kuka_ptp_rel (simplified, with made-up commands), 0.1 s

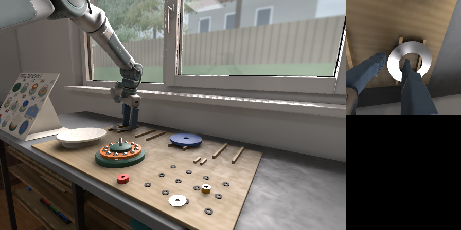R joints 0 52 69 12 55 19, 739 49 44, 8 18 -98, 42 89 19, 42. Torso joints 101. Camera 14 -411 251, 94 30 -19, 31 -95 3

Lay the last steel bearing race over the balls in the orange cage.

PTP_REL {A1 0.01, A2 0.30, A3 0.05, A4 0.06, A5 -0.34, A6 -0.10}
